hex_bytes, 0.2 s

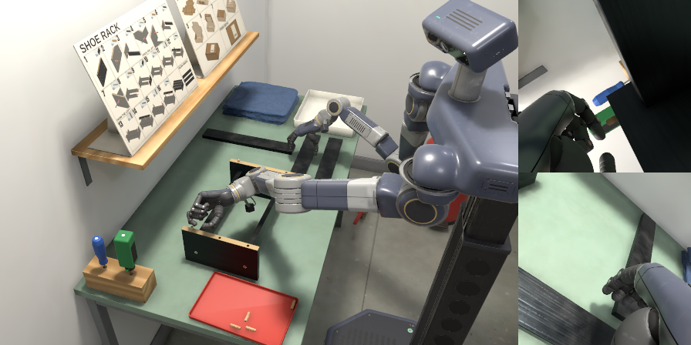R 177 1025 1446, 0 100 -1, -95 0 31, 80, tips 15 -1 124, 21 94 125, 4 95 125, -13 95 122, -28 96 107. L -172 930 926, -34 18 -92, 93 -4 -36, 7, tips 17 -32 107, 18 -63 108, 6 -43 74, -10 -40 66, -21 -39 60. Base. Camera 1093, 0 62 79, 100 0 0

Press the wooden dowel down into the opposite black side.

8008008008008008002978008008008008008008008008008008008008008008008098047ED800800800EE3800800800800800800800800800800800800800800800800800800
